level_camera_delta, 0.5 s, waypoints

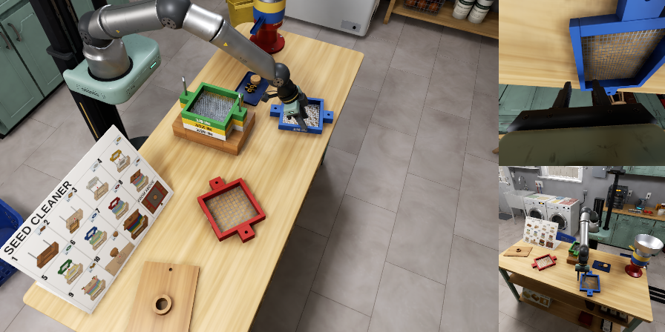R 210 996 897, 49 87 -8, 15 0 99, 40. Base. Camera 1052, 1 82 57, 100 -1 0

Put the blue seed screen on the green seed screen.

R500535499500499500500
